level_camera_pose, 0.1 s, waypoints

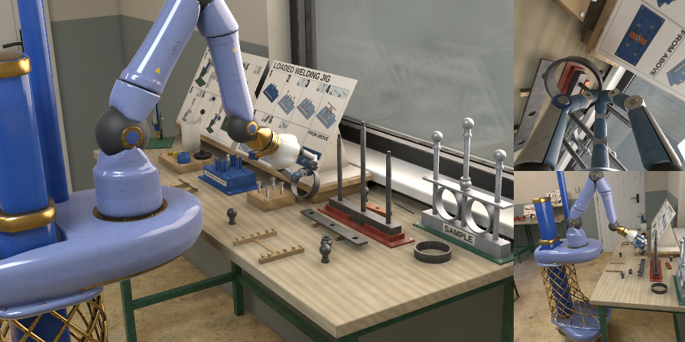R 105 582 1788, 63 58 51, 53 -81 26, 0, tips 0 -9 146, 6 4 145, -5 5 145. Base. Camera 710, -2 31 95, 100 5 0
R526645697563558551553419526000t500500500i500500500m500500500 B500500500

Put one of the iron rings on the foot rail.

R532645692574536556533407516017t500521487i477486481m522485482
